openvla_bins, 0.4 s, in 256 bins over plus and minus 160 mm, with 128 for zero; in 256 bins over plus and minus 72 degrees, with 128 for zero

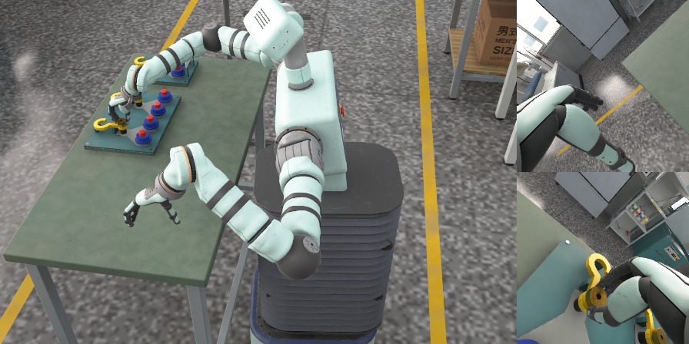R -455 -170 1953, 3 75 66, -92 -24 32, 21, tips 11 22 104, 17 57 105, 3 54 105. L -230 107 1298, 2 75 66, 100 1 -5, 81, tips 13 10 103, 18 -89 104, 3 -89 105. Base. Camera 2022, -2 -75 -66

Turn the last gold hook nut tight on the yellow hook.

128 128 128 129 154 151 75 125 118 130 128 134 129 128 131 128 128 129 128 128 128 128 255 128 128 128 128 128 128 128 128 128 128 128 128
